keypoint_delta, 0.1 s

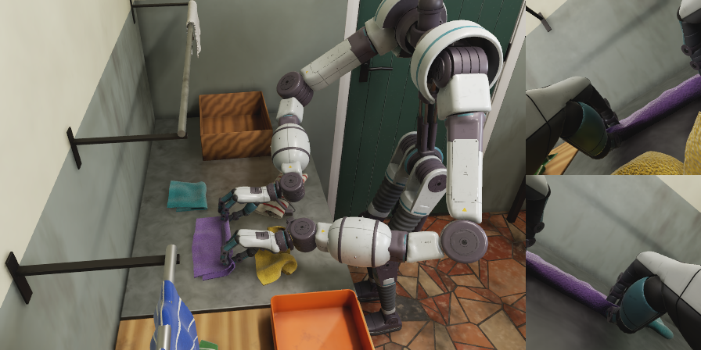R -132 1079 1187, -64 76 -6, -76 -64 -8, 2, tips 21 49 151, 30 71 154, 6 71 154. L -111 1079 988, -63 77 -8, 77 63 8, 2, tips 22 -48 152, 30 -70 155, 6 -71 154. Base. Camera 1913, 0 60 80, 100 1 0

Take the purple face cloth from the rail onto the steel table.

R505502501497497500503503500t502513496i500489496m500496498 L505502501496497500503503500t501487496i500512496m500503499 B500500500
